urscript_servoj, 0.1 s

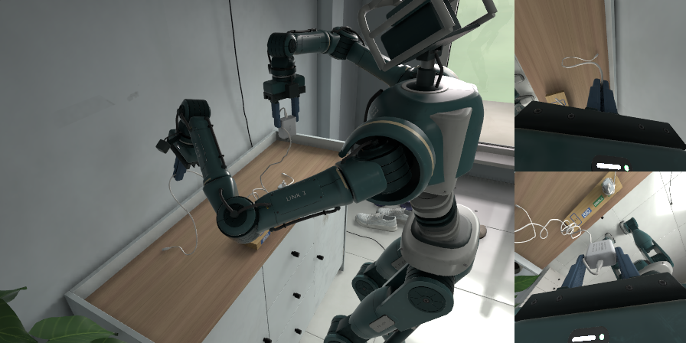R joints 114 9 -85 90 115 -99 -71, 377 32 400, -2 0 -100, -43 -90 1, 53. L joints 66 40 -40 92 50 -106 -78, 580 294 309, 41 9 -91, 87 -32 36, 3. Torso joints 401. Base. Camera -104 895 809, 49 -71 -50, -84 -53 -8
servoj([1.9943, 0.1633, -1.4779, 1.5716, 2.0145, -1.7226, -1.2340]) # right
rq_move(133) # right
servoj([1.1547, 0.6949, -0.6987, 1.6040, 0.8738, -1.8424, -1.3655]) # left
rq_move(249) # left
set_torso([0.401])
set_base([0.000, 0.000, 0.0000])

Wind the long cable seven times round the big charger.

servoj([2.0027, 0.1821, -1.4863, 1.5743, 2.0215, -1.7207, -1.1375]) # right
rq_move(153) # right
servoj([1.1768, 0.7517, -0.6696, 1.5778, 0.8515, -1.8297, -1.3638]) # left
rq_move(246) # left
